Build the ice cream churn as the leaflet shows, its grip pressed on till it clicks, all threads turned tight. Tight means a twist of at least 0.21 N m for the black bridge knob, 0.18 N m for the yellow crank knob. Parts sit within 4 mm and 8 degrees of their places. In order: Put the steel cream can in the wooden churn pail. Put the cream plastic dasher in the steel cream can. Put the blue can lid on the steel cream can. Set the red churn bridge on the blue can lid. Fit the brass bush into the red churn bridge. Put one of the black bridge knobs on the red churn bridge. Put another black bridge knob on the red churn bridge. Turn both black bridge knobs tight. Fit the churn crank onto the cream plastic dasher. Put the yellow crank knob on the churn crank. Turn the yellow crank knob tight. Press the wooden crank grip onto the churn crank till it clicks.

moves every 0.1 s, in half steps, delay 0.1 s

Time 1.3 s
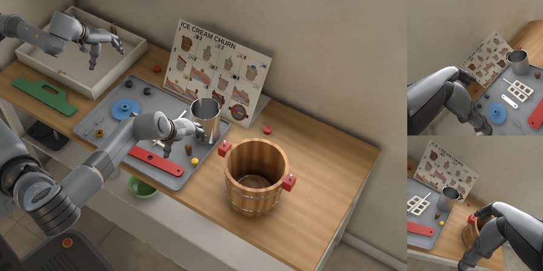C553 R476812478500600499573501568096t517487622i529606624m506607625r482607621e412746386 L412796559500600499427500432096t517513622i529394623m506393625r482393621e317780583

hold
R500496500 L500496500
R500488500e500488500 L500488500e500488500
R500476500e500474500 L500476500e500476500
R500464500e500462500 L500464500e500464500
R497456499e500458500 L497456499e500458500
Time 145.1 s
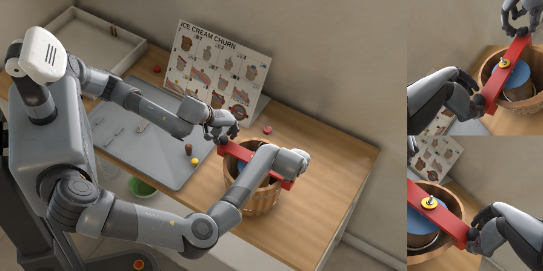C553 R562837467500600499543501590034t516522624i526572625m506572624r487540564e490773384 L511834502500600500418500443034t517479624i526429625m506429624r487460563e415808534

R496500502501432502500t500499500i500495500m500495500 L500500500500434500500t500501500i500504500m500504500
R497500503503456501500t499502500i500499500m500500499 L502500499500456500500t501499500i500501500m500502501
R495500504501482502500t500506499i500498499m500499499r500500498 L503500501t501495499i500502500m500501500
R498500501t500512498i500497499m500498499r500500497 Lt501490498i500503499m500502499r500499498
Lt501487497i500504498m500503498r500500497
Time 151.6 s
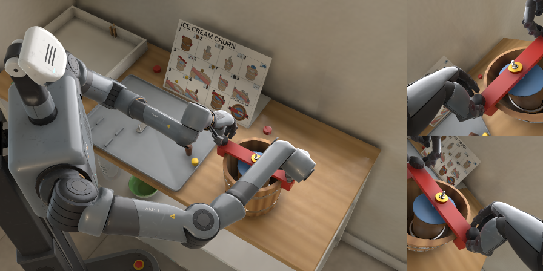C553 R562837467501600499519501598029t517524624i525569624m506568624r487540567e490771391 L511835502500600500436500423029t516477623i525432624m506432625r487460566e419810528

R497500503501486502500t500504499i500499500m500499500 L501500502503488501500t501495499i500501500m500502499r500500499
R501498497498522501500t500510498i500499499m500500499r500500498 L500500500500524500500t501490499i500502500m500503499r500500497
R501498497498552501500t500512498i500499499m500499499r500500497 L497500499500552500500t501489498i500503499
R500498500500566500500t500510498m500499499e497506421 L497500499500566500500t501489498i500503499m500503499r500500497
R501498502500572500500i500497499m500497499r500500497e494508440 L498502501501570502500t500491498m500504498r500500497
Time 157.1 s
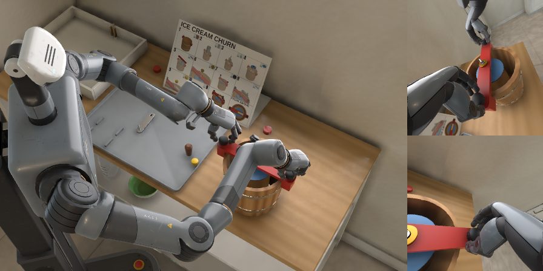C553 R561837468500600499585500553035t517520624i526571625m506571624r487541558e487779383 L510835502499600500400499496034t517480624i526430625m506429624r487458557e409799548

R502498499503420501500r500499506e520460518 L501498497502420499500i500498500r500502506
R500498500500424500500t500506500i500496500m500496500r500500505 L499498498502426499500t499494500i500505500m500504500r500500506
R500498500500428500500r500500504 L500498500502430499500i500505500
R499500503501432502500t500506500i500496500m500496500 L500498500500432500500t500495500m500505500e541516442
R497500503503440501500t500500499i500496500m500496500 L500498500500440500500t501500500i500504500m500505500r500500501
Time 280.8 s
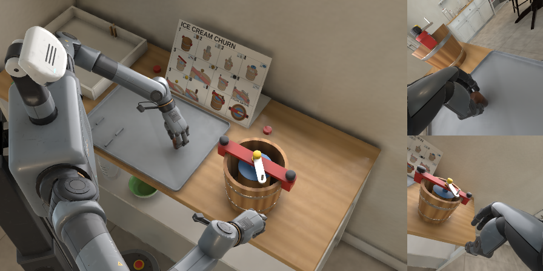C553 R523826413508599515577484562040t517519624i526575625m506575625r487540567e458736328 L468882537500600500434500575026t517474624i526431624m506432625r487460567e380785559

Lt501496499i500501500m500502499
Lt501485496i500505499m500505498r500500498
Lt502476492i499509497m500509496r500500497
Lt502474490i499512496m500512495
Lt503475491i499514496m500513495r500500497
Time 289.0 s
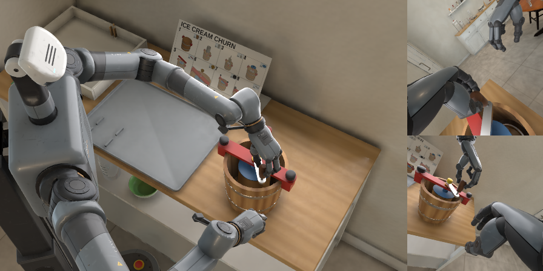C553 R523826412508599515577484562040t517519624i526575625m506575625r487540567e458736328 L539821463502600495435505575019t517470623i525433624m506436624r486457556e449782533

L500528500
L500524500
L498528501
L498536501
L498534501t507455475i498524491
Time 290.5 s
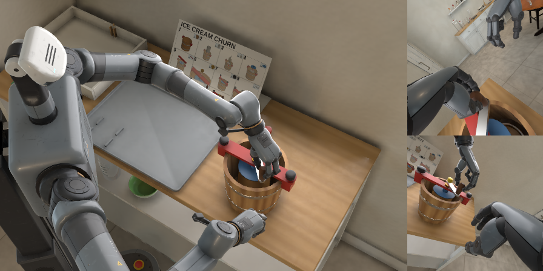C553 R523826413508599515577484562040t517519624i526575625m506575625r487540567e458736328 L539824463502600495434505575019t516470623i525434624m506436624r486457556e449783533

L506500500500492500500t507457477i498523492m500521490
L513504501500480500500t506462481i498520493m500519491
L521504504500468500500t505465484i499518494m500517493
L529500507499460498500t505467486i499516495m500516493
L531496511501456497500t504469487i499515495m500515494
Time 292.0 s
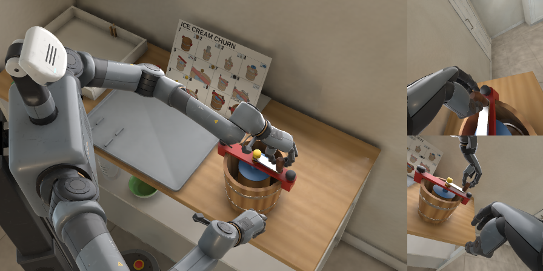C553 R523826412508599515577484562040t517519624i526575625m506575625r487540567e458736328 L553825472505600498400505506020t517471624i525433625m506436624r486457556e450788523

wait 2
Lt503473490i499512496m500512495
Lt502479493i499509497m500509496
Lt501493498i500503499m500503499
Lt500501500i500499500m500499500
Lt500501500i500499500m500499500
Lt500501500i500498500m500498500
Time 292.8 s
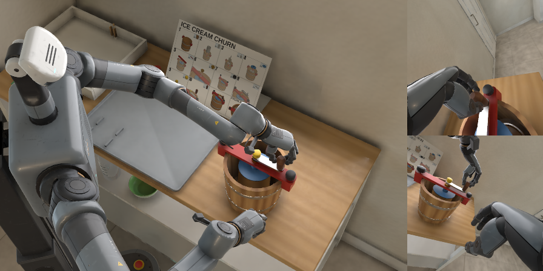C553 R523826412508599515577484562040t517519624i526575625m506575625r487540567e458736328 L554825473505600498400505501022t517472624i525433624m506435625r486457556e451789523

Lt500501500i500498500m500498500
Lt500506500i501495500m500495500r500501502
L498502501t500510500i501491500m500492500r500501505
Lt500508500i501493500r500501505
Lt500504500i500497500r500501505
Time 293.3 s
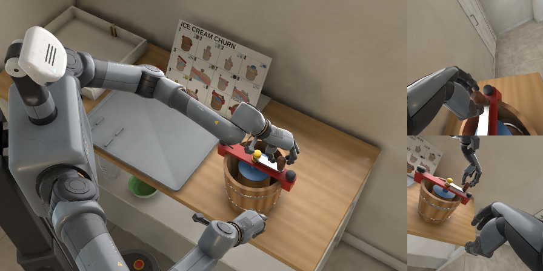C553 R523826412508599515577484562040t517519624i526575625m506575625r487540567e458736328 L554825473505600498400505501034t516478624i526427625m506429625r487458558e451788523

L500500500i500502500r500501505
Lr500501504
Lr500501503
hold
Lr500500501
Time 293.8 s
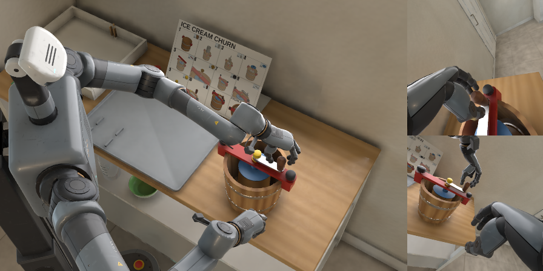C553 R523826412508599515577484562040t517519624i526575625m506575625r487540567e458736328 L554825473505600498400505501041t516482624i526425625m506425625r487460566e451789523

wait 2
R500480500 L500474500
R500464500 L500446500
R498472501 L497432499
L493432494500498500500
L482434473
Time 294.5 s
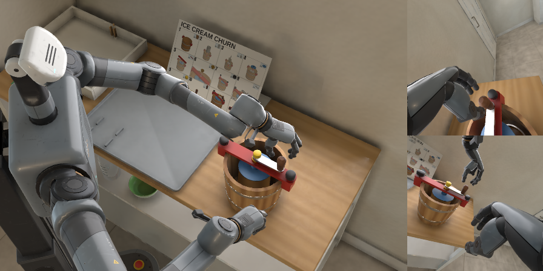C553 R522822413508599515577484562040t517519624i526575625m506575625r487540567e456733327 L553814473505600498400505501041t516482624i526425625m506425625r487460566e452786524

R502500499 L468444450e513486495
L463456444
L467466453
L479480472
hold
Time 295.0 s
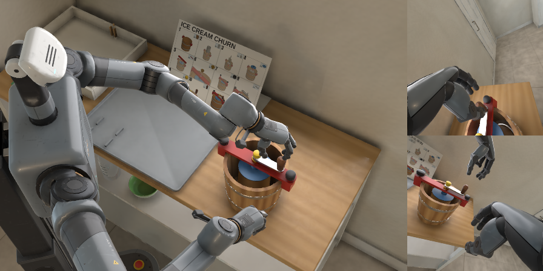C553 R523822412508599515577484562040t517519624i526575625m506575625r487540567e456733327 L546802461505600499400505500041t516482624i526425625m506425625r487460566e455783522

hold
hold
hold
hold
R499498498
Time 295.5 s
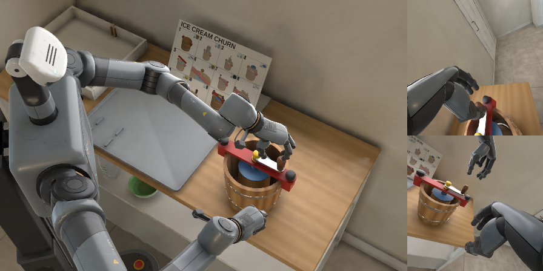C553 R523822413508599515577484562040t517519624i526575625m506575625r487540567e456733327 L545802461505600498400505500041t516482624i526425625m506425625r487460566e455783521

hold
hold
hold
hold
hold
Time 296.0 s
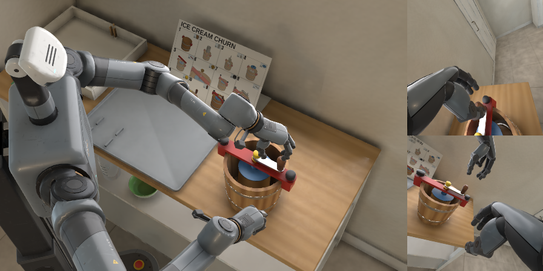C553 R523821412508599515577484562040t517519624i526575625m506575625r487540567e456732327 L545802461505600498400505500041t516482624i526425625m506425625r487460566e455783521

hold
hold
hold
hold
hold
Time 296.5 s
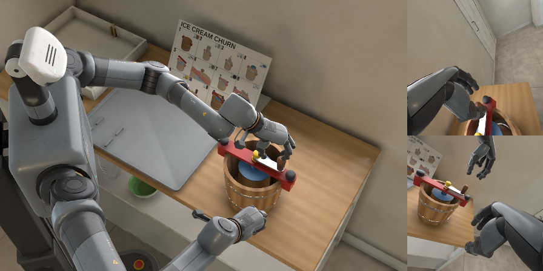C553 R523821412508599515577484562040t517519624i526575625m506575625r487540567e456732327 L545801461505600498400505500041t516482624i526425625m506425625r487460566e455783521

done
